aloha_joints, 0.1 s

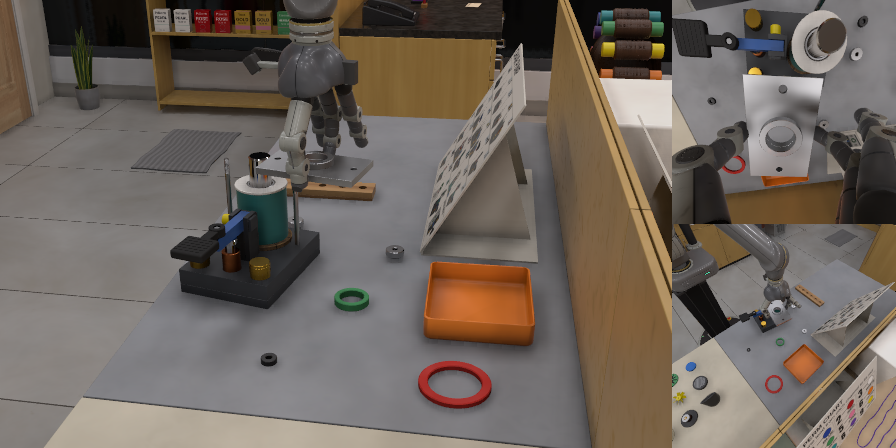R joints -7 37 16 88 -29 66 -67, 635 201 209, 0 2 -100, 26 97 2, 81, tips 0 -57 176, 30 99 174, 0 47 178, -30 108 171. Torso joints 853. Base. Camera 812 -893 625, -12 90 -42, 99 13 -2
[-0.128, 0.639, 0.285, 1.536, -0.499, 1.157, -1.165, 0.53, 0.000, -0.057, 0.176, 0.030, 0.099, 0.174, 0.000, 0.047, 0.178, -0.030, 0.108, 0.171, 0.853, 0.000, 0.000, 0.000]

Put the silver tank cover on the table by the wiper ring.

[-0.102, 0.720, 0.270, 1.489, -0.503, 1.113, -1.186, 0.44, 0.000, -0.025, 0.171, 0.030, 0.097, 0.176, 0.000, 0.000, 0.163, -0.030, 0.108, 0.170, 0.853, 0.000, 0.000, 0.000]
